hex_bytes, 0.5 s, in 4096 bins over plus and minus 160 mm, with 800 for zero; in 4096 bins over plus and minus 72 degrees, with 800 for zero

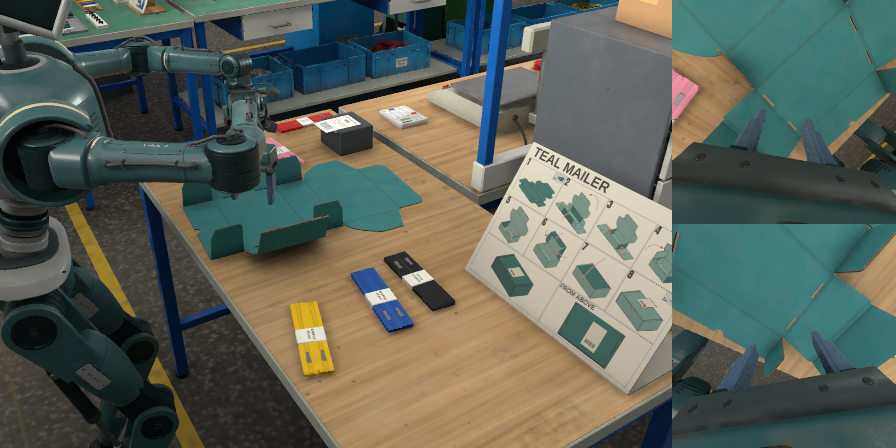R -193 726 1279, 0 100 -1, 96 -1 -28, 75. L -223 728 1518, 12 96 -24, -48 -16 -86, 50. Base. Camera 849, -1 53 85, 100 1 0

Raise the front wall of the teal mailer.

9D63A19A17D2813528520AA98A1B927F77FBB6E8C5800800800
